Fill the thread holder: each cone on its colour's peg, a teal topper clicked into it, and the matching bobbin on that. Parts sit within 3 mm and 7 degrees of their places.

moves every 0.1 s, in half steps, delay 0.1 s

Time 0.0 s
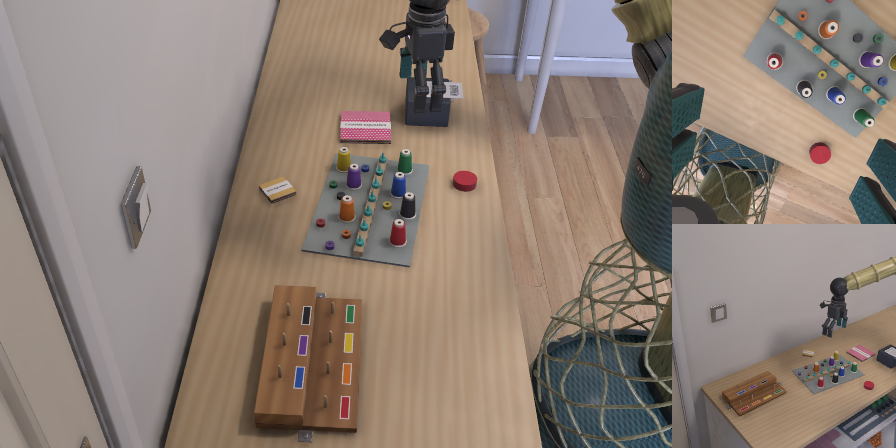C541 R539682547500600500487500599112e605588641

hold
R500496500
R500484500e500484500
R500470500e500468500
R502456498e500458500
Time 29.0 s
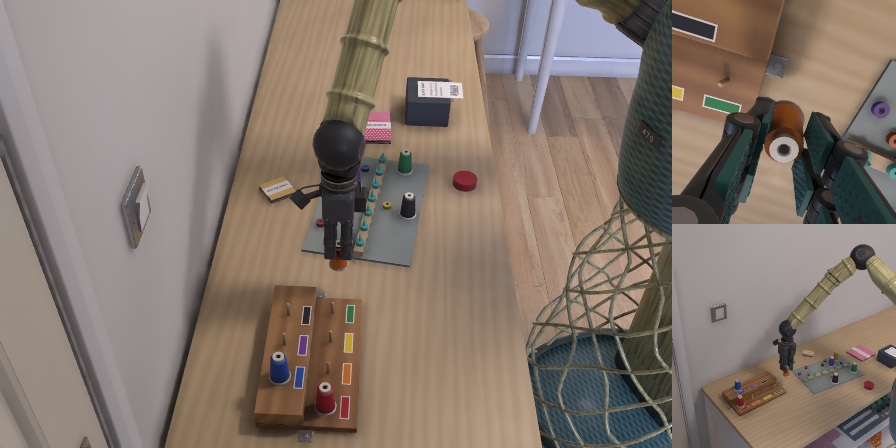C541 R502738501501600501506499600026e541596581

R490494390e495526419
R490496390500500500500e497532419
R490500390e499536419
R490502390e501538418
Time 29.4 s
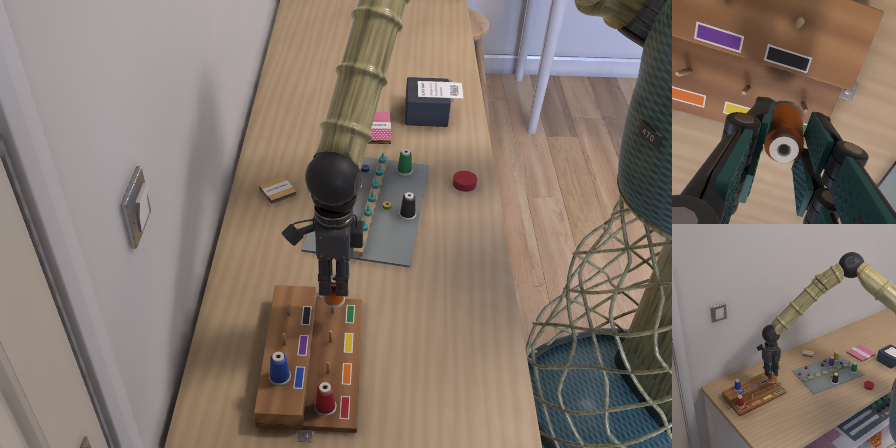C541 R500737474501600501506499600026e539604559

R492508394e503542420
R493516403e504546424
R494526427e503544440
R495532455e500536460
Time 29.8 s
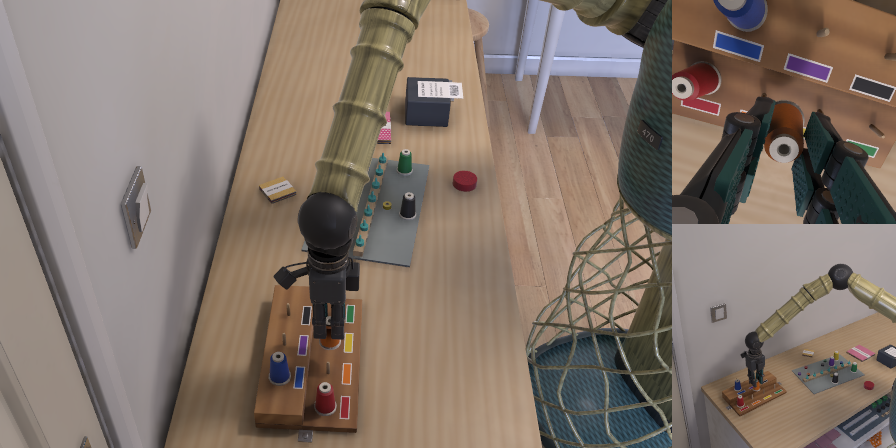C541 R498741454501600501506499600026e540614543

R498524482e498522482
Re498508496
hold
hold
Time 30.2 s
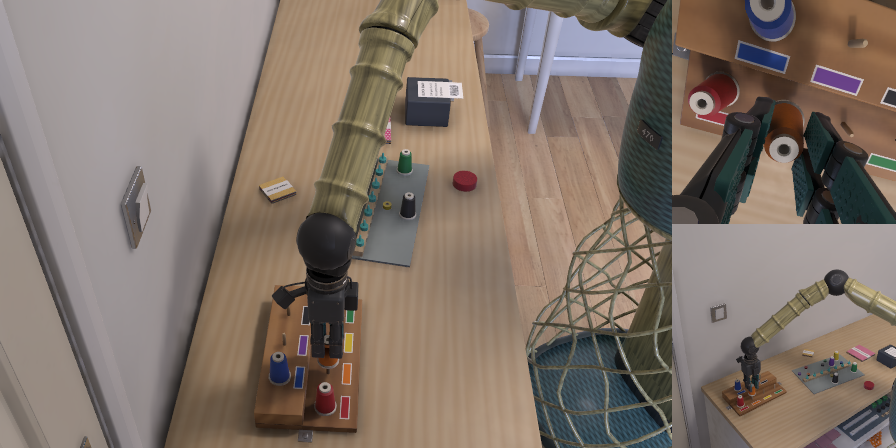C541 R498744451501600501506499600026e540617541

hold
hold
R500500502
hold
hold
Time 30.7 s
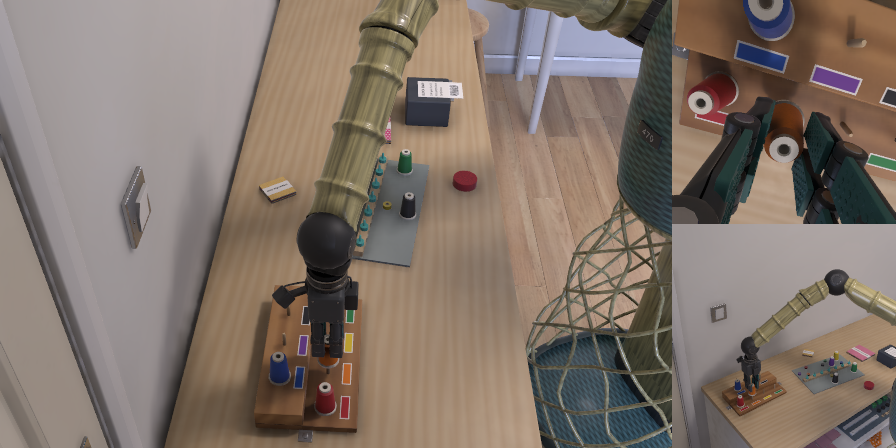C541 R498744451501600501506499600026e540617541

hold
R502504500
R502510500500500502500
R500518500
R500524500
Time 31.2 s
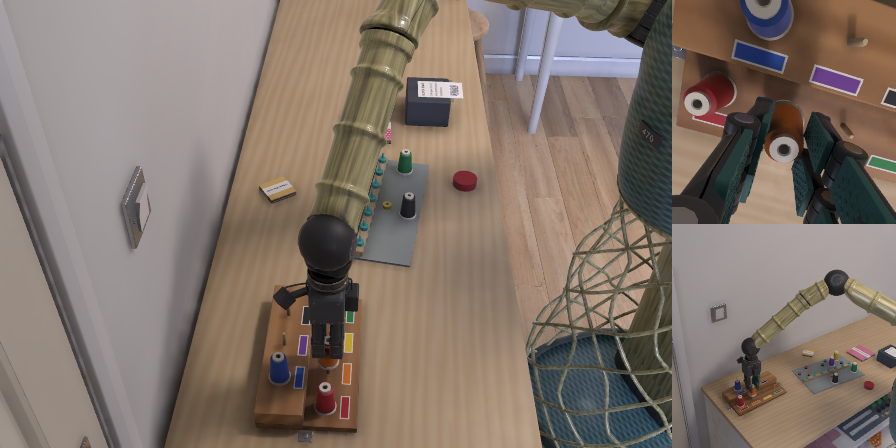C541 R498746452500600501506499600026e540617540

R500530500
R500530500
R500526500
R500520500
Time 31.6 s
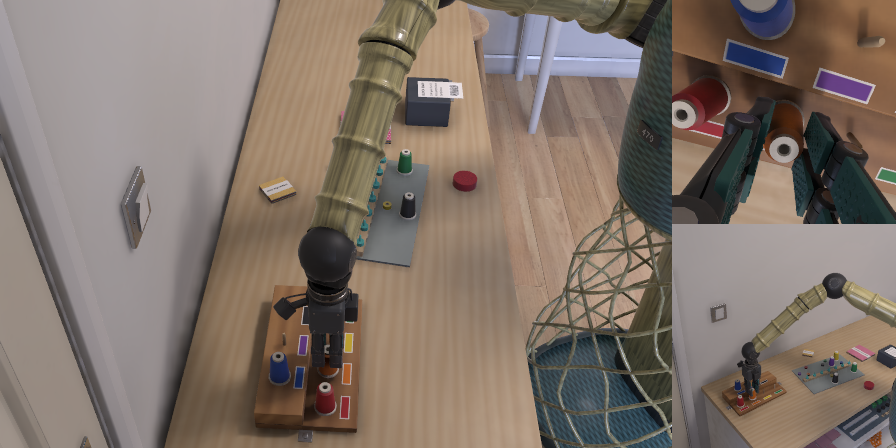C541 R498752452500600501506499600026e539621539

hold
R502502500
Re496506504
hold
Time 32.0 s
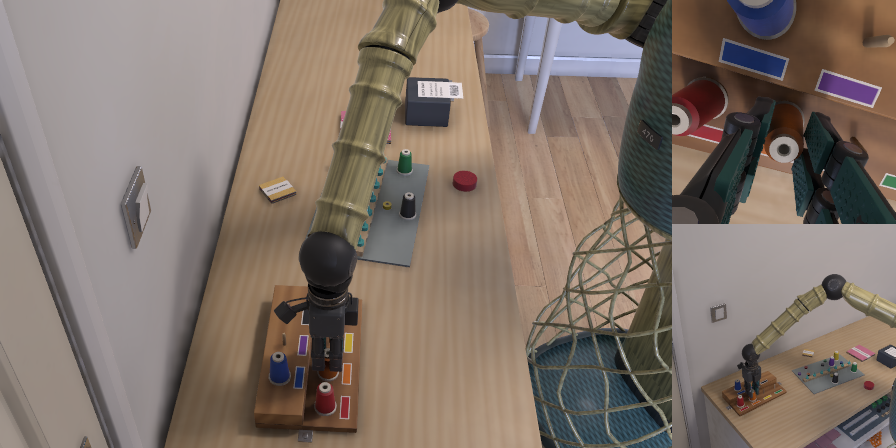C541 R498754452500600501506499600026e539622539

hold
R500502500500500500513
hold
hold
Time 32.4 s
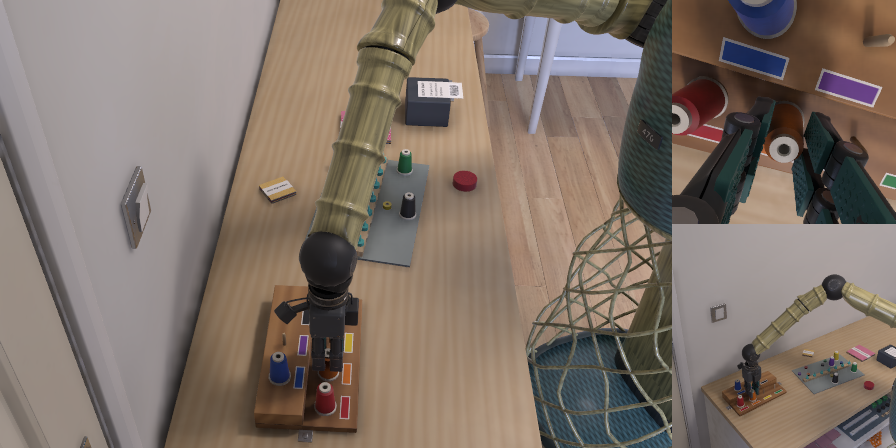C541 R498754452500600501506499600039e538623539

hold
hold
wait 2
R500474500
R501450508
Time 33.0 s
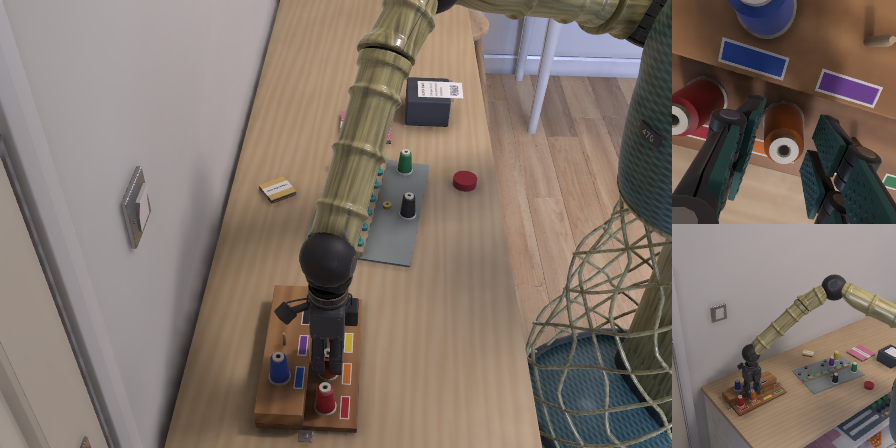C541 R498754452500600501506499600039e538623539

R505446543
R511462582500500500505e496444568
R509476604e493448584
R510490612e495456584
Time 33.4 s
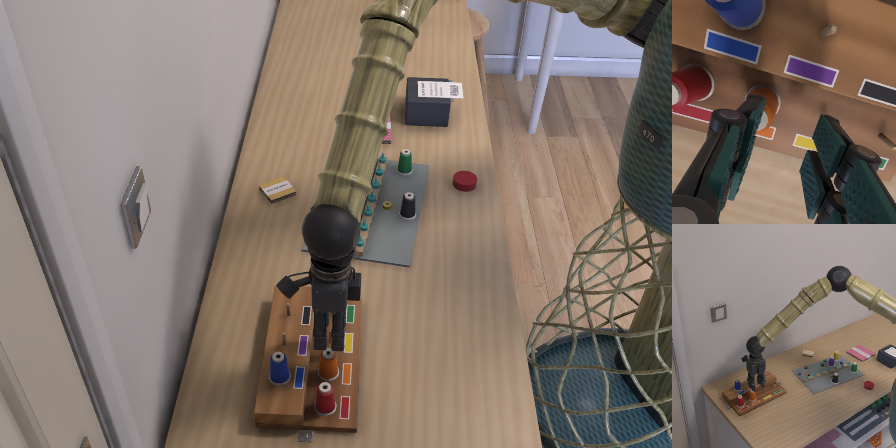C541 R499744460499600500506500600039e539612547

R512496612e497460582
R514498610e499466580
R512500610e501468579
R512502612e503472579
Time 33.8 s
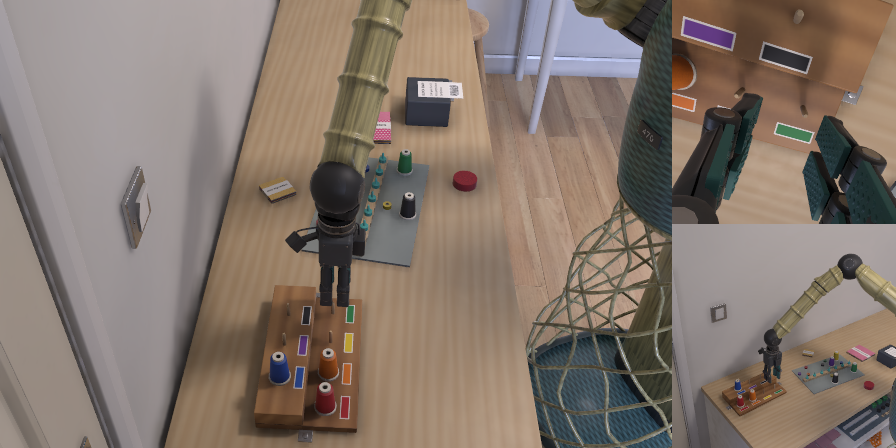C541 R502743487499600500506500600044e539601569

R510500612e505472579
R512500610e507476579
R512500610e511478580
R512500610e513480580
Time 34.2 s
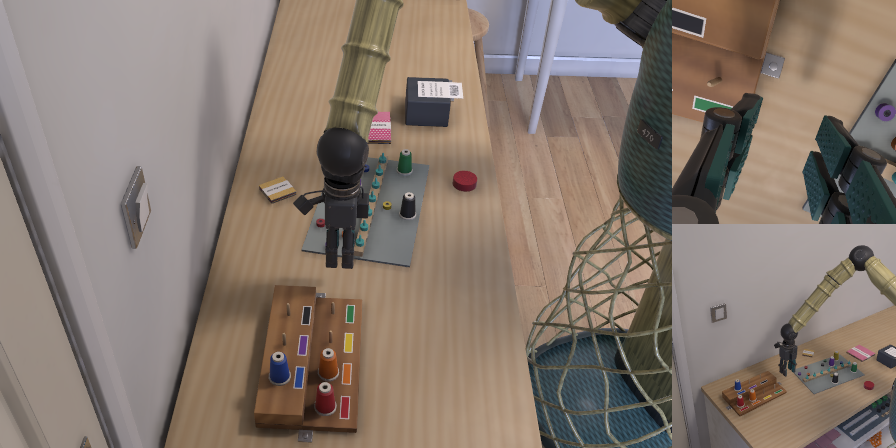C541 R504743511499600500506500600044e541595587

R510500610e515482580
R512500610e517484582
R512500610
R510498610
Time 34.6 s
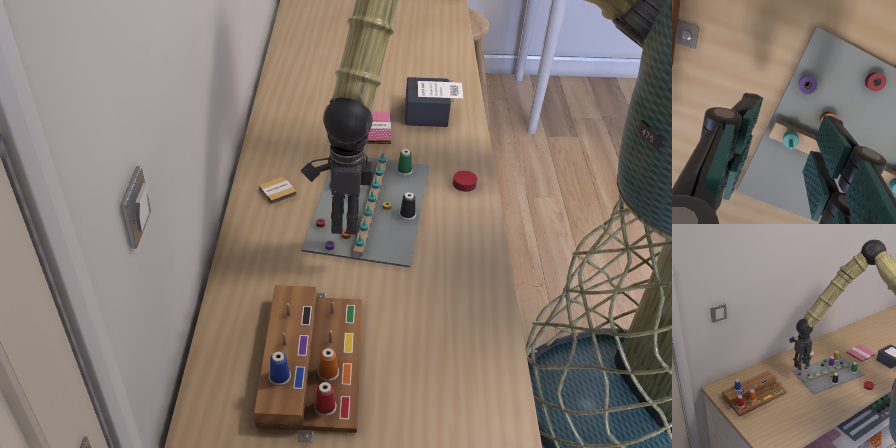C541 R507743535499600500506500600044e545591605

R512500610e525492585
R512500610
R512502610
R510502608e531500586
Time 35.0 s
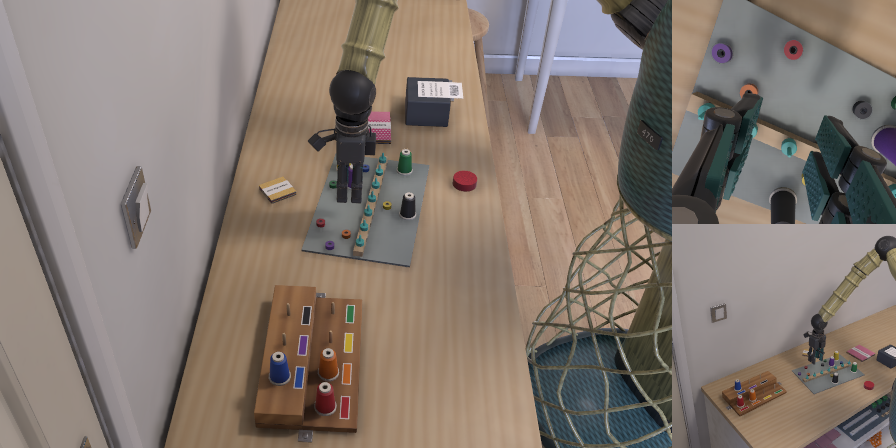C541 R509743559500600500506500600044e551589623

R510504606
R509508600
R509516580
R506518553e512514538
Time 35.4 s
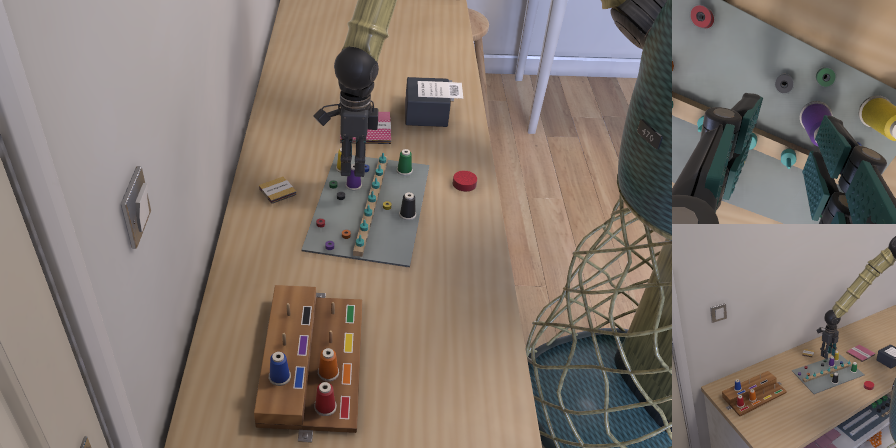C541 R511744579500600500506500600044e556590637

R503512525e504512521
R501504508e500504504
Re498498496
hold
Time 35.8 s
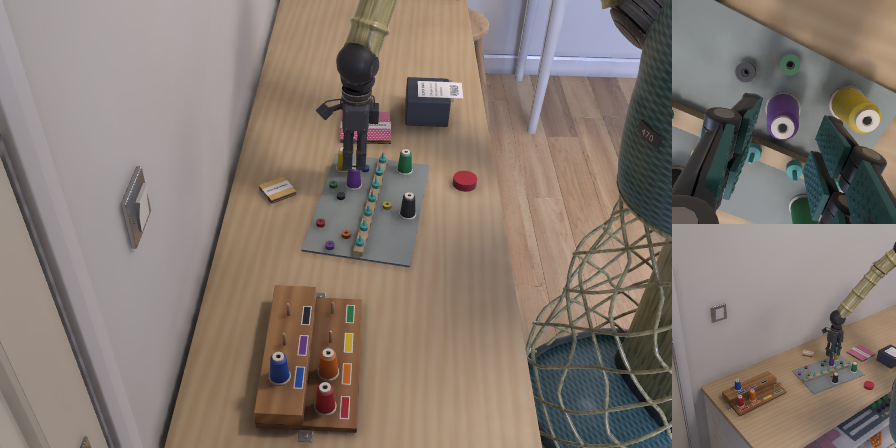C541 R512747587500600500506500600044e558592642

hold
hold
hold
R500498498
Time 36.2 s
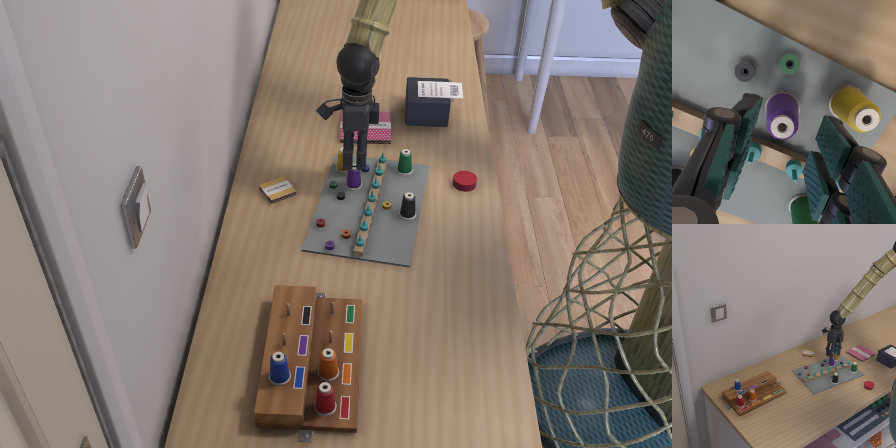C541 R512747587500600501506499600044e558592642

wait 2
R500500498
hold
R500508498
R500520498498500500500
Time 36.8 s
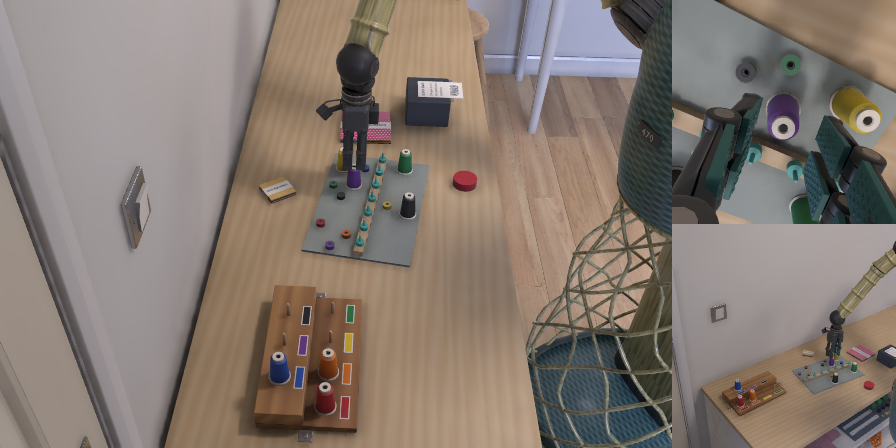C541 R512747587500600501506499600044e558592642

R500530498
R500532498
R500526500
R500516498500500500500
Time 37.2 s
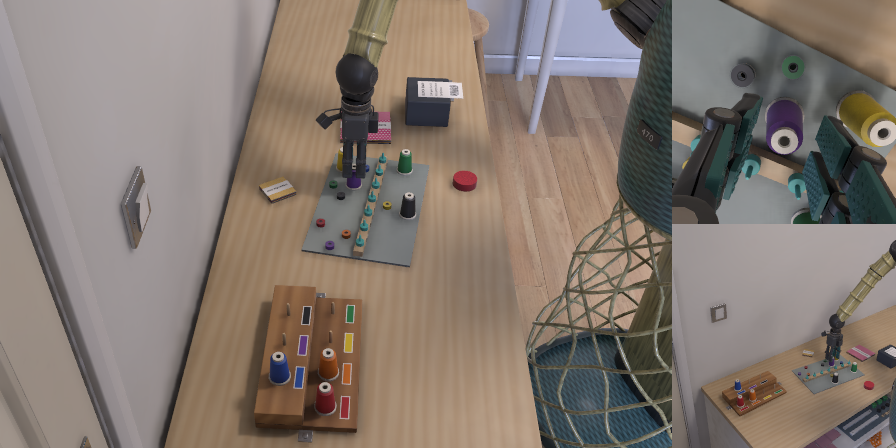C541 R512753586500600500506500600044e555595640

R500508498
R500504500
hold
R500498500500500500477
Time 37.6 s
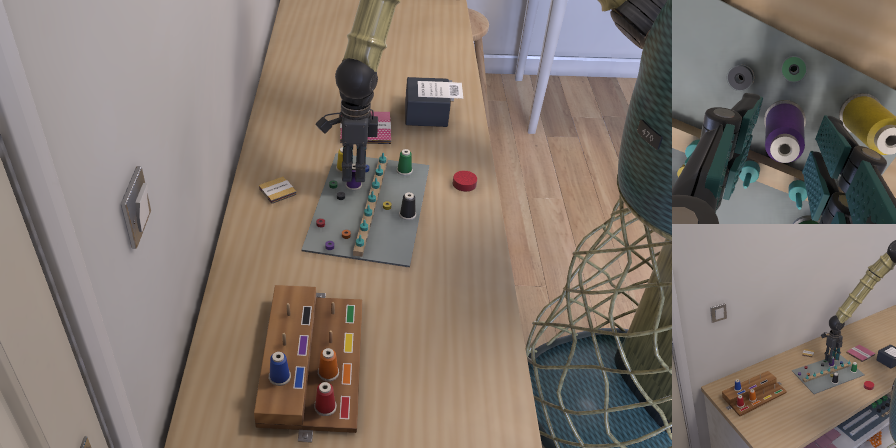C541 R511755586500600500506500600044e553596639

hold
hold
hold
hold
hold
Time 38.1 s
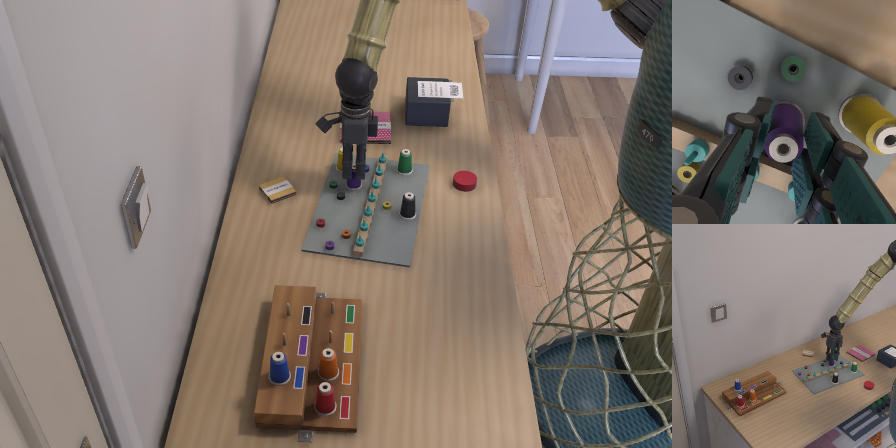C541 R511755586500600500506500600026e553596639

R502476498
R501450494e526476519
R493434469e523472509
R487436440e508474481
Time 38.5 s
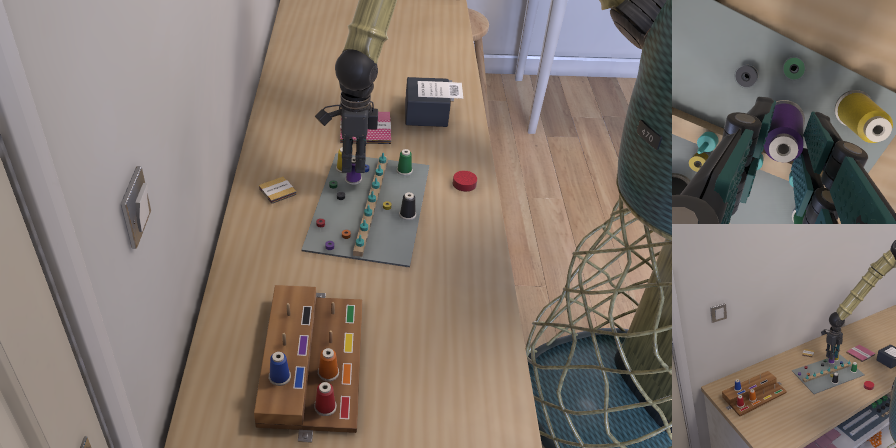C541 R511746584500600499506501600026e557592641

R479452415e487480452
R475470401e473492435
R473484396e466500426
R474490394e466506424
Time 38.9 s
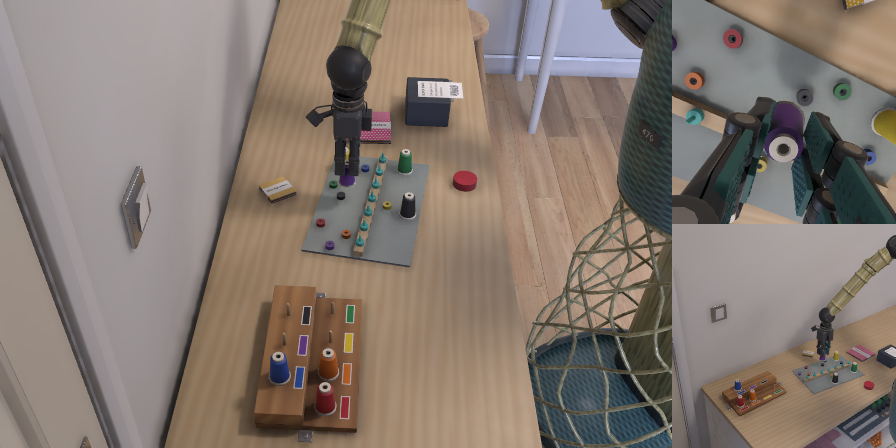C541 R506739567500600500506500600026e554589632

R472490394e468508424
R471492396e470510424
R474492394e472512424
R474494394e474516425
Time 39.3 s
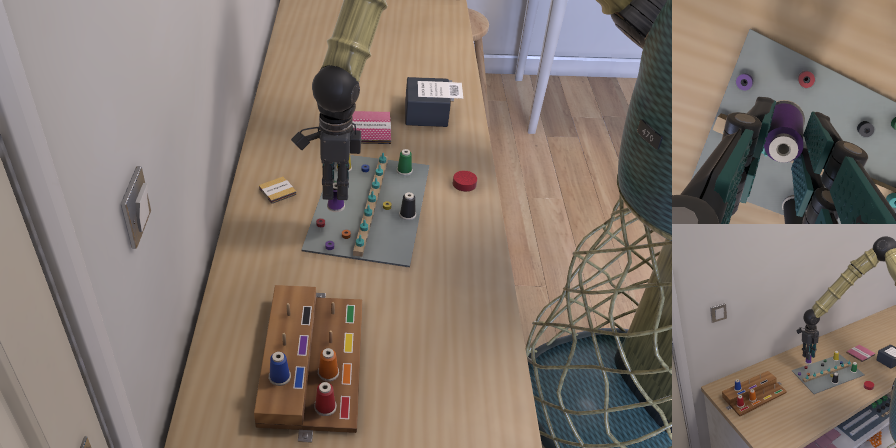C541 R500737541501600500506500600026e546591610

R473494396e476518425
R473492396e480518425
R473492396e482520426
R474492394e482524424
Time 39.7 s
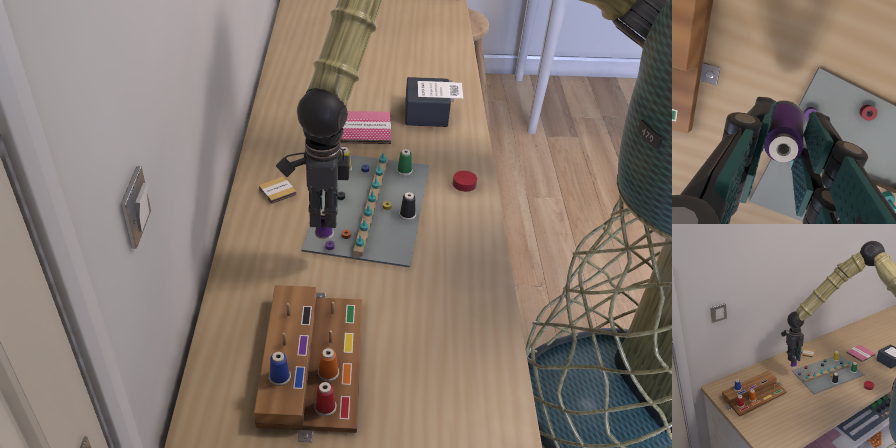C541 R494736521501600500506500600026e542594598

R472492394e484524424
R474494394e486526424
R473494396e488530424
R473492396e493530423
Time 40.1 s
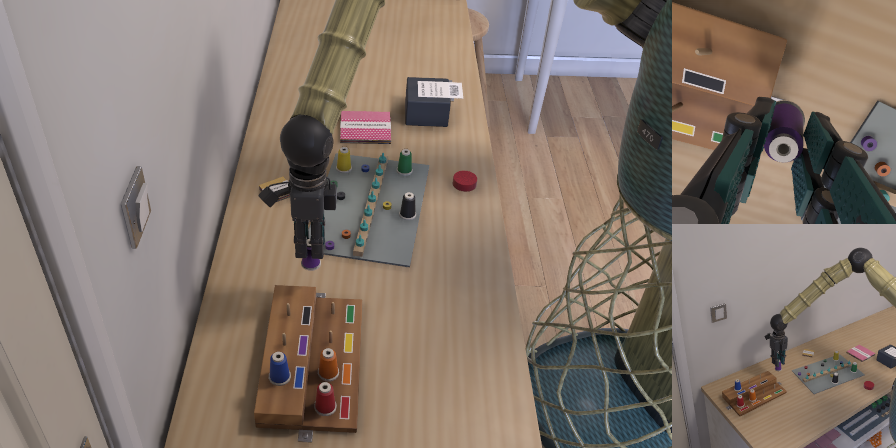C541 R488735496501600500506500600026e537602577

R474492394e495534421
R473496396e495538421
R473498400e496542423
R474502407e498546427
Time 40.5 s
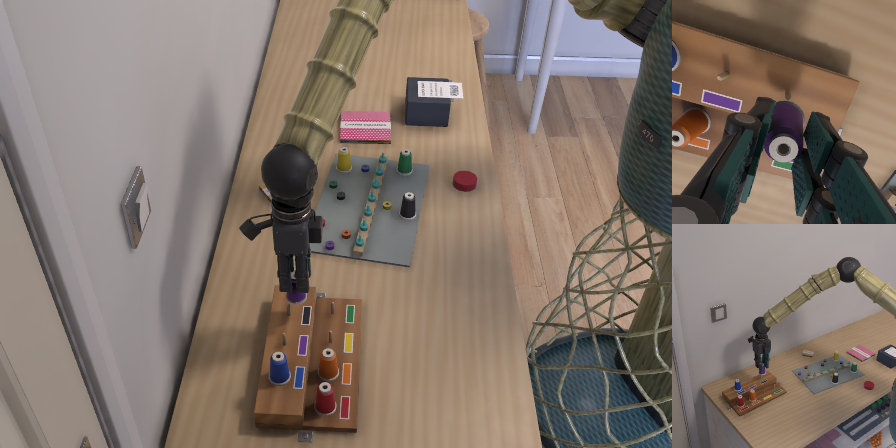C541 R482734473501600500506500600026e536610559

R480510425
R486516448
R493512473
hold
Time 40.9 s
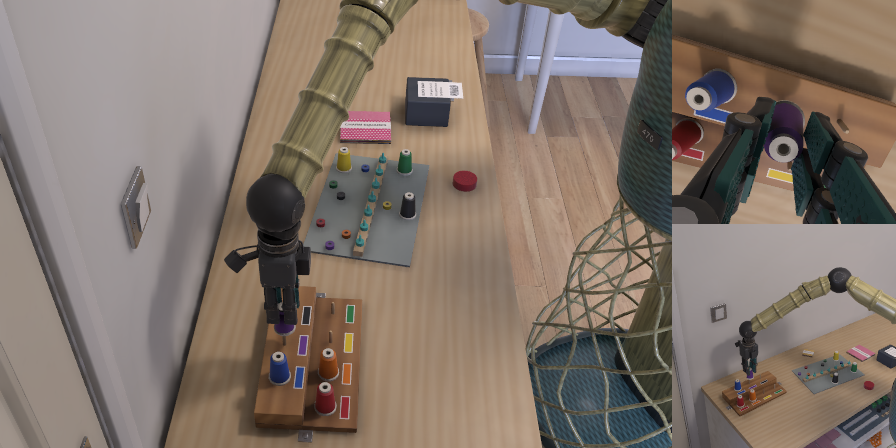C541 R479736461501600500506500600026e536618549

hold
hold
hold
hold
R500506502
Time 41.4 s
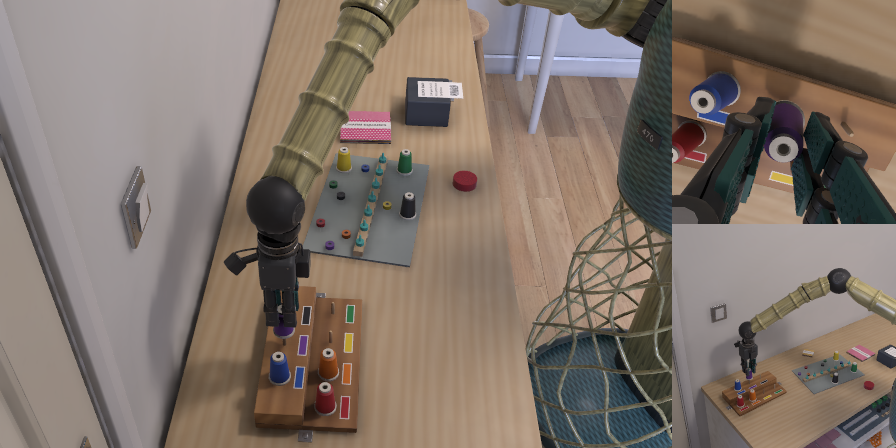C541 R478736461500600500506500600026e536618549

R500512502
R500518500498500500500
R500522500
R500528500
